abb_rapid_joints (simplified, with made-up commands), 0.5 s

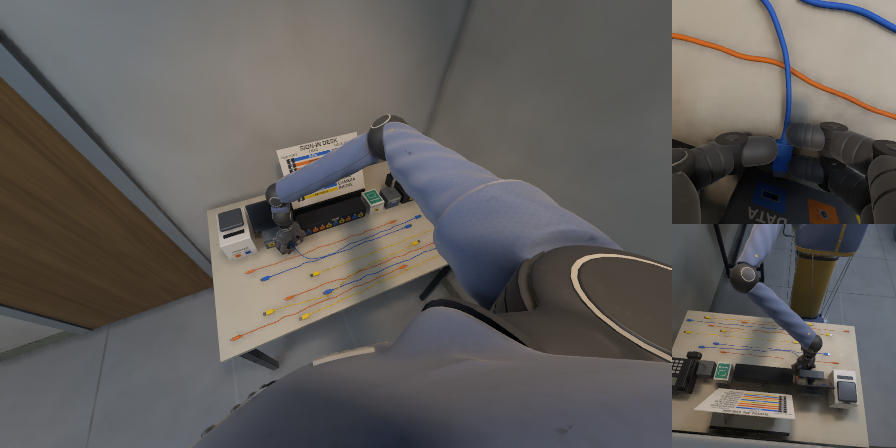R joints 76 19 -117 85 -58 -15 48, 746 -63 2, 7 -4 -100, -30 95 -6, 7, tips 0 -17 158, 15 11 158, -15 14 160. Torso joints 930. Base. Camera 127 -33 938, 56 -23 -79, -38 -92 0
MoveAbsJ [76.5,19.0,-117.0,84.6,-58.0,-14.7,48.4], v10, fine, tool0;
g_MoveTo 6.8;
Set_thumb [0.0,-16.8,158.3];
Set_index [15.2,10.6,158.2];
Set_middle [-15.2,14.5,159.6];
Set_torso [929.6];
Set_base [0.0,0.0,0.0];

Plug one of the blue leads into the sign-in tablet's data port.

MoveAbsJ [76.8,19.2,-116.8,85.1,-58.4,-14.7,48.7], v10, fine, tool0;
g_MoveTo 0.0;
Set_thumb [0.0,-0.8,148.2];
Set_index [15.2,-2.5,152.1];
Set_middle [-15.2,0.0,152.6];
